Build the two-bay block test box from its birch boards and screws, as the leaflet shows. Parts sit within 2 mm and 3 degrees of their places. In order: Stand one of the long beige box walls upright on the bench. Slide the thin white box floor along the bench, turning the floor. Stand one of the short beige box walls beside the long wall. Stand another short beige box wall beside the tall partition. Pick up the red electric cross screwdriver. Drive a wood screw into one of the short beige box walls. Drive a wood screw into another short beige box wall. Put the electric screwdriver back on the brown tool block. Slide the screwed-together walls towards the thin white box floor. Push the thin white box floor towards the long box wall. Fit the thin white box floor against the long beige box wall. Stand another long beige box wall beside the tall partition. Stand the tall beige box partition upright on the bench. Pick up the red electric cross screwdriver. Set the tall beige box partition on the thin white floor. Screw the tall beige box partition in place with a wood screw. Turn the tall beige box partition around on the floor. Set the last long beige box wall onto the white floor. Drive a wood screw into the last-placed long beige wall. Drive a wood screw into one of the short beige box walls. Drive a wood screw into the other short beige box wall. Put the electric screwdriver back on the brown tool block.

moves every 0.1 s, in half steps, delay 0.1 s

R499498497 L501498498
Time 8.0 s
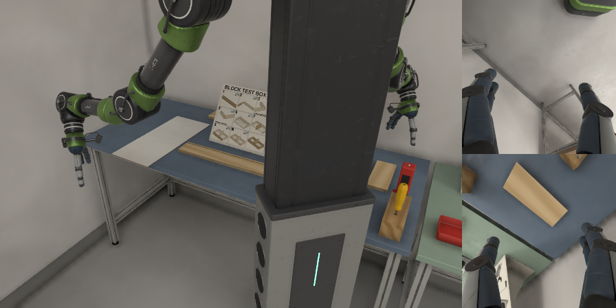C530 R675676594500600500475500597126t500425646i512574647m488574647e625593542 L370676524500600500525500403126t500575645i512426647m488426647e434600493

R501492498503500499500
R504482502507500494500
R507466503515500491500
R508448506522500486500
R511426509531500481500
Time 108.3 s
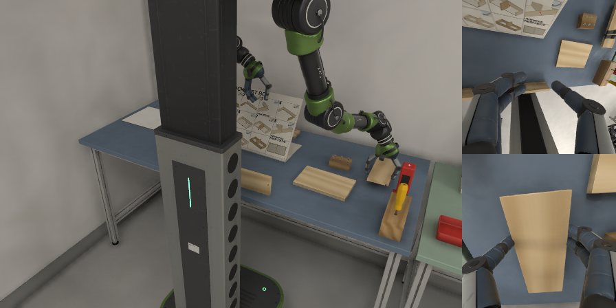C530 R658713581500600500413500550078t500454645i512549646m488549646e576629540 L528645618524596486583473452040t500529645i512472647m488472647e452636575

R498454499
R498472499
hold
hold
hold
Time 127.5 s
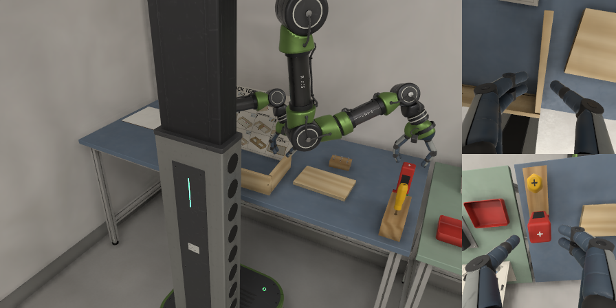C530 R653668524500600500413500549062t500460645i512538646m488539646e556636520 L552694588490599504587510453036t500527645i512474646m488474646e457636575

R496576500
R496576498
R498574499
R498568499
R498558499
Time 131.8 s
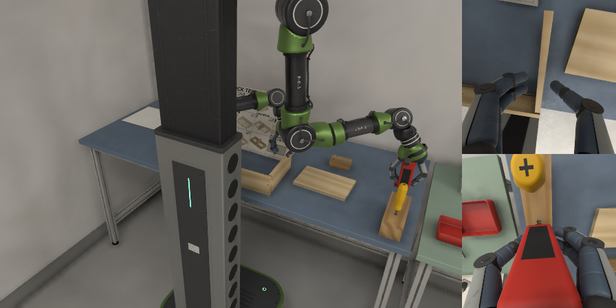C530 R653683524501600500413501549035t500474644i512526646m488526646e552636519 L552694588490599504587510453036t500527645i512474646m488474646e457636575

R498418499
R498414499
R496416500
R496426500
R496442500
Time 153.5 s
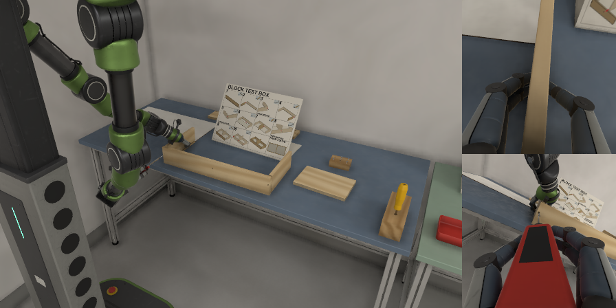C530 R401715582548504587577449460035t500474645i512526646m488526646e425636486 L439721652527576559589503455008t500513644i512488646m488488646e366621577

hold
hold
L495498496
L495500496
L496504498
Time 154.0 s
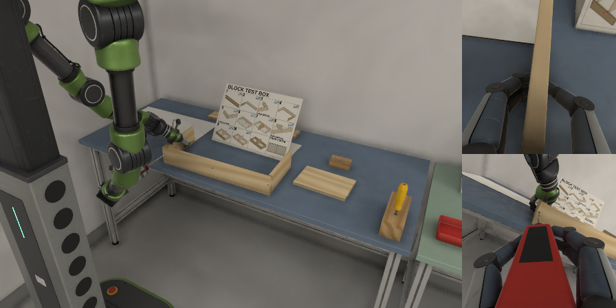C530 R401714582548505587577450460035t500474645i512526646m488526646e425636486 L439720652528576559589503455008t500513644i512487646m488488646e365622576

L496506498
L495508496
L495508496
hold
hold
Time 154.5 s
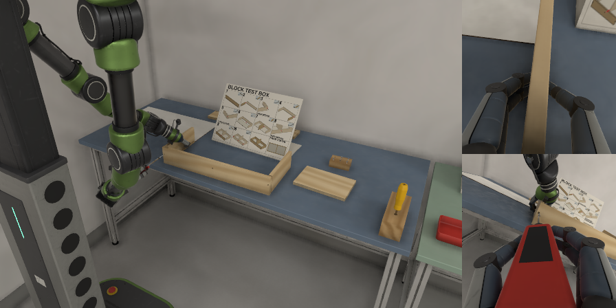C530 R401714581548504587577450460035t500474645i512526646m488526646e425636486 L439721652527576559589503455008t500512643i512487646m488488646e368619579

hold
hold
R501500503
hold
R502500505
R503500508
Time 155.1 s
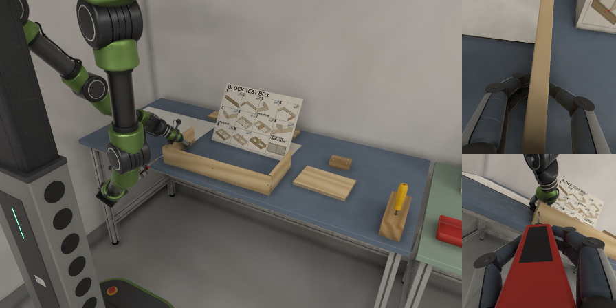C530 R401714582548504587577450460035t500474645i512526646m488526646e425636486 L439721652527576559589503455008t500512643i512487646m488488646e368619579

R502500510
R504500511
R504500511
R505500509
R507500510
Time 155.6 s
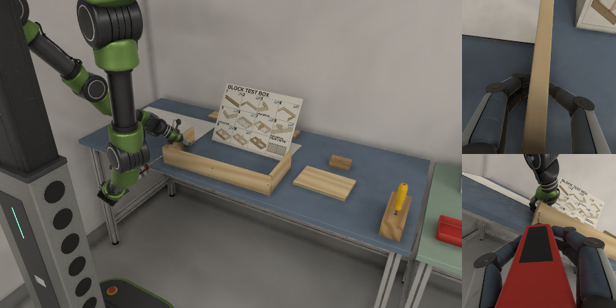C530 R402714583548504587577450460035t500474645i512526646m488526646e424636487 L439721652527576559589503455008t500512643i512487646m488488646e368619579

R506502511
R506500511
R506500511
R506500511
R506500511 L494508495
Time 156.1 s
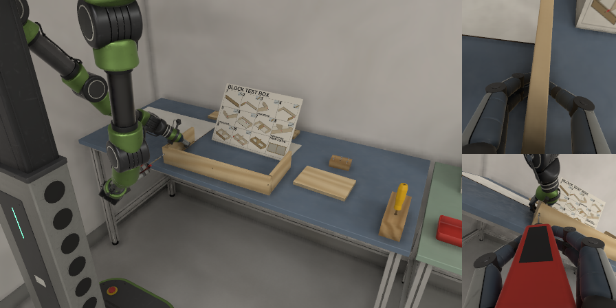C530 R403714585548504587577449460035t500474645i512526646m488526646e424636488 L439721652527576559589503455008t500512643i512487646m488488646e368619579

R504500511
R505500509
R503500508
R504500506
R502500505
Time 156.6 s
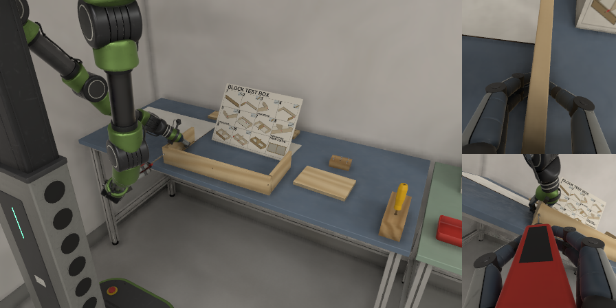C530 R404714587548504587577449460035t500474645i512526646m488526646e423636489 L439721652527576559589503455008t500512643i512487646m488488646e368619579

hold
hold
hold
hold
R502502505
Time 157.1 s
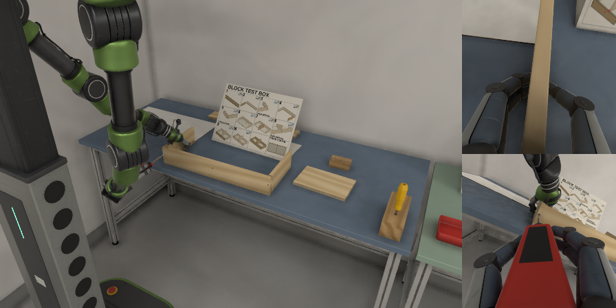C530 R404714587548504587577449460035t500474645i512526646m488526646e423636489 L439721652527576559589503455008t500512643i512487646m488488646e368619579

R504502506
hold
hold
hold
hold
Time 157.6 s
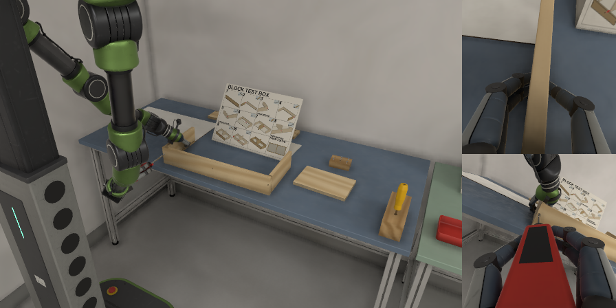C530 R404715588548504587577450460035t500474645i512526646m488526646e423636489 L439721652527576559589503455008t500513644i512488646m488488646e368618580

hold
L493508492504502495500
L492508490
R502498505 L492508490503500493500
L492508488503500493500
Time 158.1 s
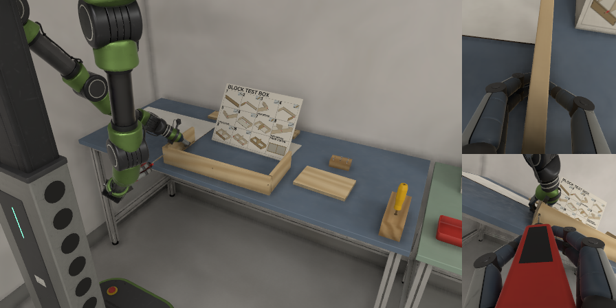C530 R404715588548504587577449460035t500474645i512526646m488526646e423636489 L439721652528576559589502455008t500513644i512487646m488488646e368619579

R501498507 L491508487501502492500
L491508485
R503496508 L491508485503502493500
L492508483
L492508483502502495500
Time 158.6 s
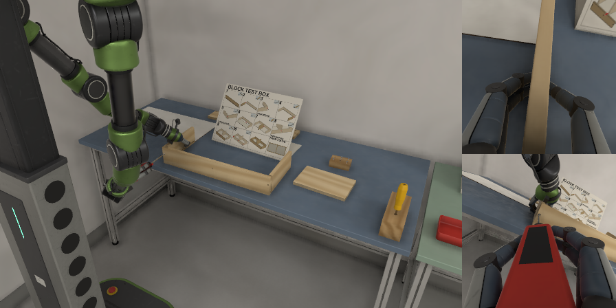C530 R404715588548504588577449461035t500474645i512525645m488526646e423636489 L439721652530576558589499455008t500513644i512488646m488487646e367619579

R505496509 L492510483502502495500
hold
hold
hold
R505496509
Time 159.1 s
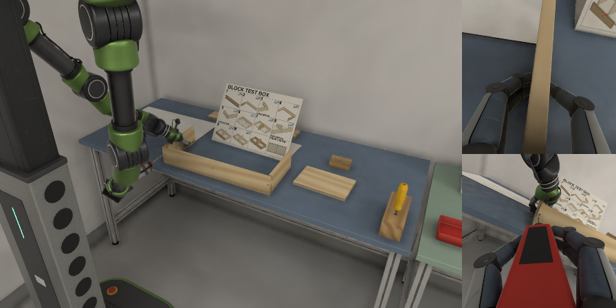C530 R404715588548504588577449461035t500474645i512525645m488526646e423636489 L439721652530576558589499455008t500512644i512488646m488487646e367619580

R505496509
hold
R504496511
hold
Ri500467486
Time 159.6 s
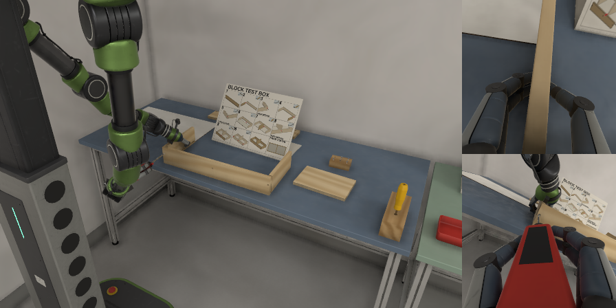C530 R404715588548505588577449461035t500474645i512525645m488526646e423636489 L439721652530576558589499455008t500512644i512488646m488487646e367619580

R505496509
hold
hold
R505496509 L490510482
R507496510
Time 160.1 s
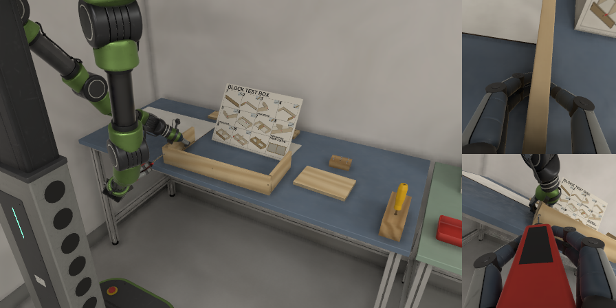C530 R404715589548505588577449461035t500474645i512525645m488526646e423636489 L439721652530576558589499455008t500512644i512488646m488487646e367619580

R508496512 L489512480
L490514478
R509496515t500541478i500468487m500467487 L488514477
R508496517 L487516475
R510496518 L486518472
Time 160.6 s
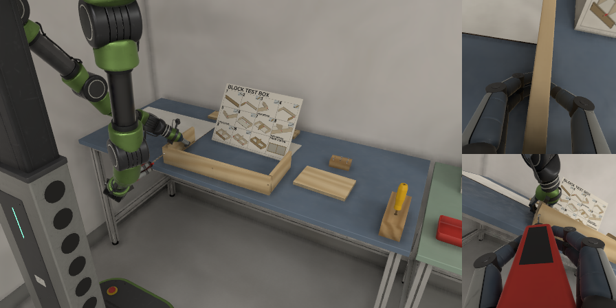C530 R405715589548505588577449461035t500474644i512526645m488526646e423636489 L439721652530576558589499455008t500512644i512488646m488487646e367619580

hold
R510494518 L486520472
L485520471
hold
R507496519
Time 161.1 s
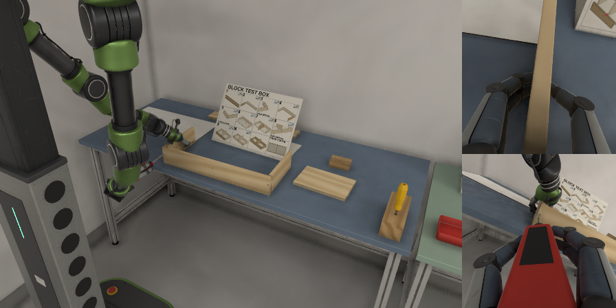C530 R405715589548504588576449461035t500474644i512526645m488526646e423636489 L439721652530576558590499456008t500512644i512488646m488487646e367619580

hold
R508494517 L485520471
R510494518
hold
hold
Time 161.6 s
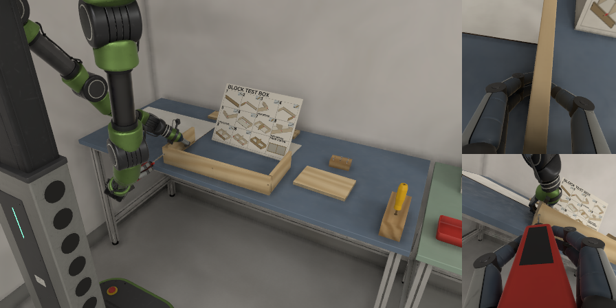C530 R405715590548504588576448461035t500474644i512526645m488526646e423636490 L439721652529576558590499456008t500512644i512488646m488487646e367619580

R507494519
hold
R507494519
hold
R508496517
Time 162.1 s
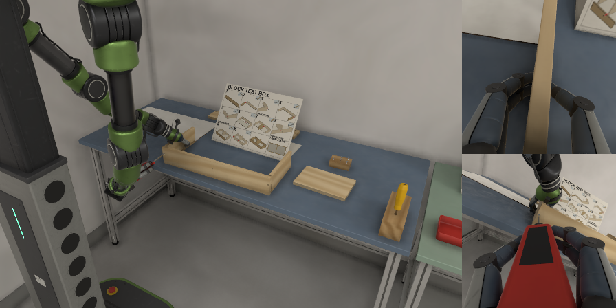C530 R406715590548504588576448461035t500474644i512526645m488526646e423636490 L439721652529576558590499456008t500512644i512488646m488487646e368619580

R508496517
R508494517
R508494517
R508494517
hold
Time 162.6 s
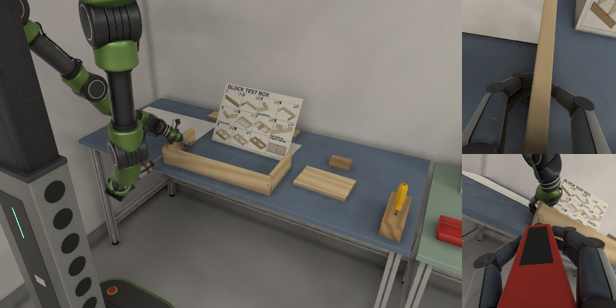C530 R406715590548504588576448461035t500474644i512526645m488526646e423636490 L439721652529576558590499456008t500512644i512488646m488487646e368619580

R507494519
hold
hold
R508494517
hold
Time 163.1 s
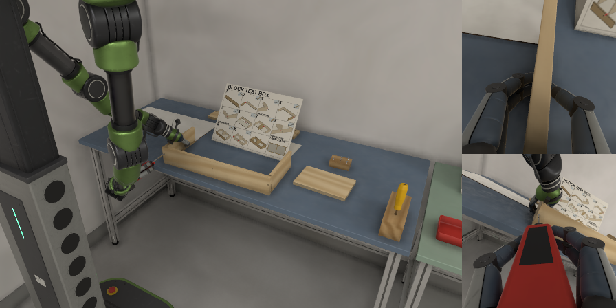C530 R406715591548504588576448461035t500474644i512526645m488526646e423636491 L439721652529576558590499456008t500512644i512488646m488487646e367619580

R508494517
hold
hold
R508494517
L485520469
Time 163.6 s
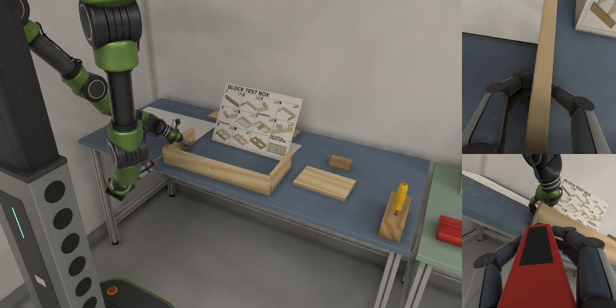C530 R406715591548504588576448461035t500474644i512526645m488526646e423636491 L439721652529576558590499456008t500512644i512488646m488487646e367619580

R507494519
R509494519 L484520468
R508494521
hold
R508492521
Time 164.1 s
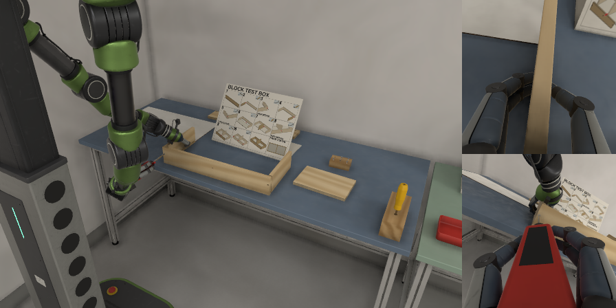C530 R406715591548504588576448461035t500474644i512526645m488526646e423636491 L439721652529576558590499456008t500512644i512488646m488487646e367619579

hold
R508492521
hold
R508492521
hold
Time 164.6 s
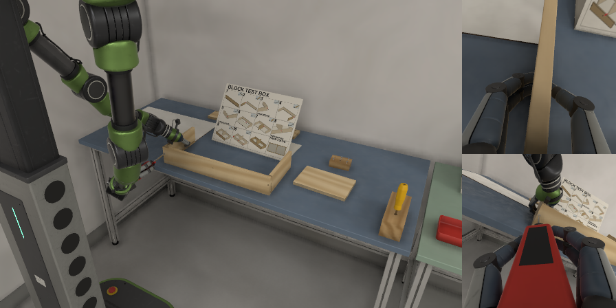C530 R406715592548504588576448461035t500474644i512526645m488526646e423636491 L439721652530576558590499456008t500512644i512488646m488487646e367619579

R508494521
hold
R508492521
R508492521
hold
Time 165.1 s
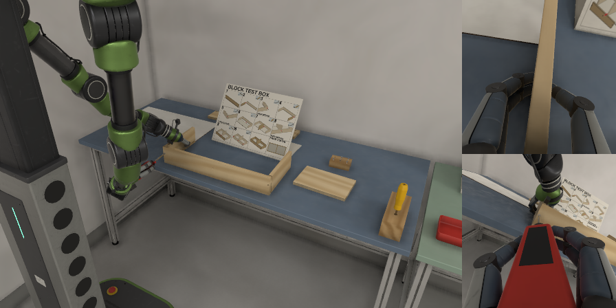C530 R407715592548504588576447461035t500474644i512526645m488526646e422636491 L439721652530576558590499456008t500512644i512488646m488487646e367619579

R508492521
hold
hold
R508492521
hold
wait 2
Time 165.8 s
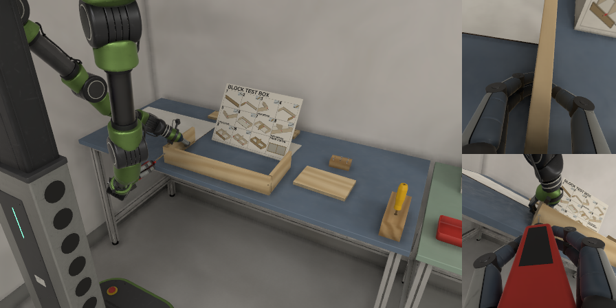C530 R407715592548504588575447462035t500474644i512526645m488526646e422636491 L439721652530576558590499455008t500512644i512488646m488487646e367619579

R507490523
L484520468
R509488524
hold
R508490526
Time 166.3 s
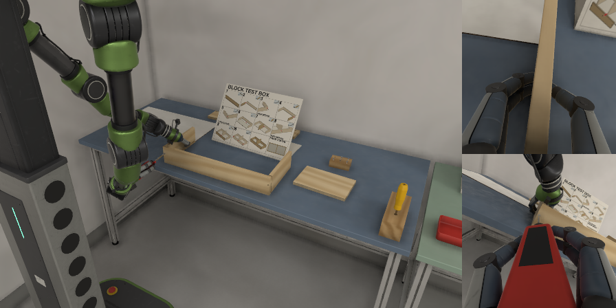C530 R407715592548504588575447462035t500474644i512525645m488526646e423636491 L439720652530576558589499455008t500512644i512488646m488487646e367619579

R508490526
hold
R510490526
hold
hold
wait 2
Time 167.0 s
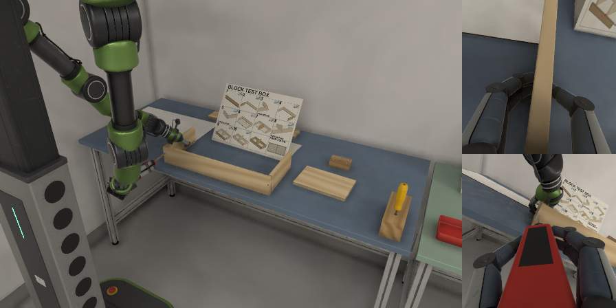C530 R407715592547504588576447462035t500474644i512525645m488526646e423636491 L439720652530576558589499455008t500512644i512488646m488487646e367619579

hold
R507492523 L485518471
R508492521502502505500 L486516474
R507494519 L488512479
R506494516500502504500 L489510482501500498500
R505496513 L491506487
R504496511501502503500 L492502490
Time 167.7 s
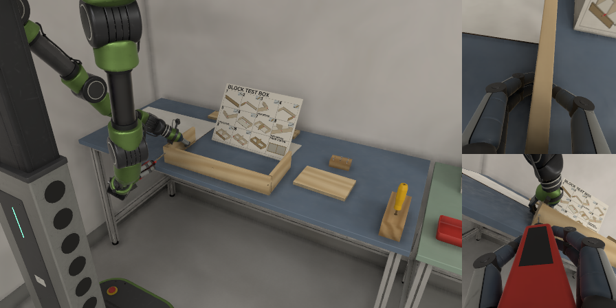C530 R407715592547504588575446462035t500474644i512526645m488526646e423636491 L439720652530576558589499455008t500513644i512488646m488487646e367620579

R503498508 L493500490
R503498503 L493500492501500498500
R500498500500500504500 L494498493
R497498492
R493498486 Lt500472483i500524487m500525487
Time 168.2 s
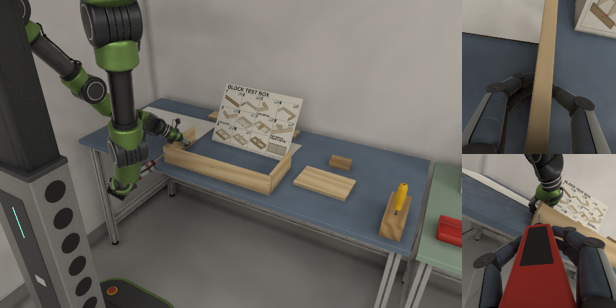C530 R407715592547503588575446462035t500474644i512526645m488526646e422636491 L439720653530576558589499455008t500512644i512488646m488487646e366620578

R487500475499502502500 Lt500490496i500509497m500509497
R481500465 Lt500501500i500499500m500499500
R479500460 Lt500502500i500498500m500498500
R479498460 Lt500503500i500497500m500497500
R483498466 Lt500503500i500497500m500497500
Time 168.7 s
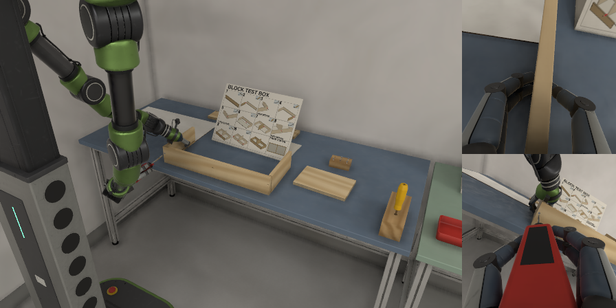C530 R404716586548504588575447461035t500474644i512526646m488526646e424636488 L439720652530576558589498455014t500515644i512485647m488484647e365621578

R486498474 Lt500510501i500490500m500491500
R490500482 Lt500508501i500491500
Lt500506501
Lt500503501
hold
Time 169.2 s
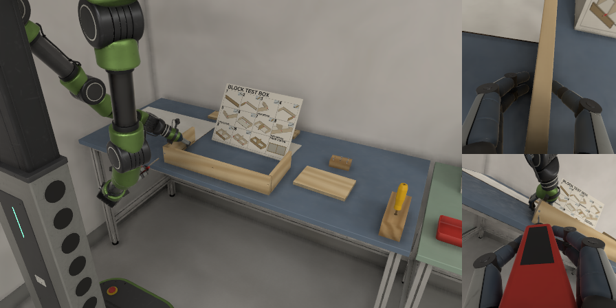C530 R401716582548504588575447461035t500474644i512526646m488526646e424636487 L439720652530576557589498455032t500525645i512475647m488475647e365621578

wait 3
R497496497
hold
hold
R499498497
hold
hold
R489498482 L495486491
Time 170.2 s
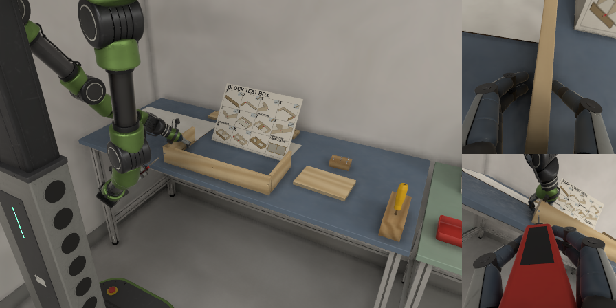C530 R401715582548504588575447461035t500474644i512526646m488526646e425636486 L439720652530576557589498455034t500526646i512475647m488475647e365621578

R479498464 L493470486
R469498442 L488446479
R463498431 L486426474
R464498433 L483410470
R468498444 L482398468
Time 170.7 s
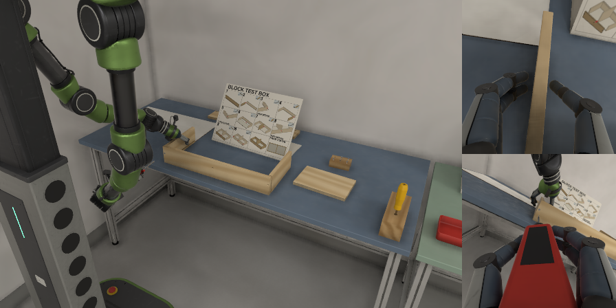C530 R396715572548504588575447461035t500474644i512526646m488526646e426636484 L437711649531576558589498455034t500526646i512475647m488475647e354630563

R481500465 L483394470
R490500482 L485396471
L487410476
L489430480
L494458489
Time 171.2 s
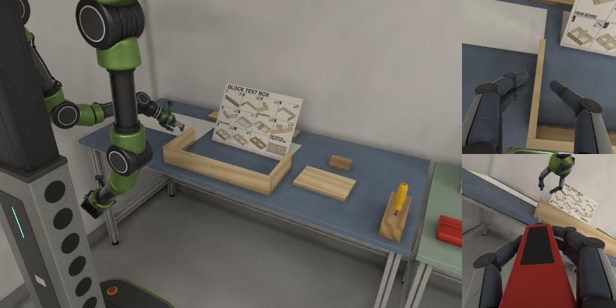C530 R393715566548504588575447461035t500474644i512526646m488526646e426636484 L434690643531576558589498455034t500526646i512475647m488475647e346634552

hold
L499494497
hold
hold
R516488498503506503500 L499486497
R534478498507512508500 L499474497
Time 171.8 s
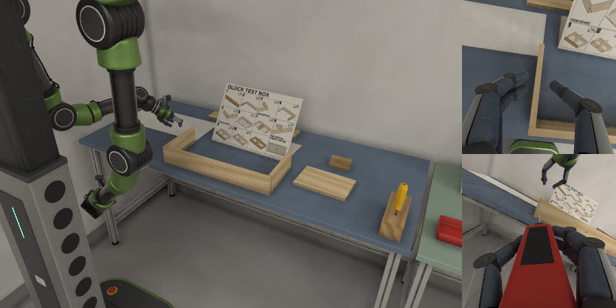C530 R393715566548504588575447461035t500474644i512526646m488526646e426636484 L433687642531576558589498455034t500526646i512475647m488475647e345635552

R561464497513522515500 L501468498
R579452496517528521500 L501466498
R598442496520536524500 L501466498
R610434495523540526500 L499466497
R614430494525542527500 L499478497
